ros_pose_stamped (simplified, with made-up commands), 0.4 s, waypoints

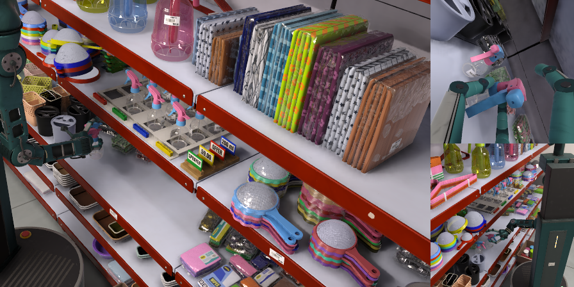R 143 437 142, 2 96 -28, 86 12 49, 67, tips 0 -25 152, 63 37 152, -23 13 155. Base. Camera 940 -1126 1315, -14 82 -56, 96 25 12
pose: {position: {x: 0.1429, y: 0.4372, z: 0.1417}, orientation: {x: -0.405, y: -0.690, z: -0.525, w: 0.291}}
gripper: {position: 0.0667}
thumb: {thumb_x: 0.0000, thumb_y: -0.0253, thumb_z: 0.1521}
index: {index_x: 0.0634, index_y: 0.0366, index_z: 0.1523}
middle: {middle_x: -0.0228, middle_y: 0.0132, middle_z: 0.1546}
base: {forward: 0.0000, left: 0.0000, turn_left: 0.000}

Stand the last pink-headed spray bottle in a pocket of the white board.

pose: {position: {x: 0.1025, y: 0.3673, z: 0.2039}, orientation: {x: -0.488, y: -0.636, z: -0.559, w: 0.212}}
gripper: {position: 0.0519}
thumb: {thumb_x: 0.0000, thumb_y: -0.0206, thumb_z: 0.1503}
index: {index_x: 0.0640, index_y: 0.0364, index_z: 0.1524}
middle: {middle_x: -0.0173, middle_y: 0.0094, middle_z: 0.1528}
base: {forward: 0.0003, left: 0.0000, turn_left: 0.000}
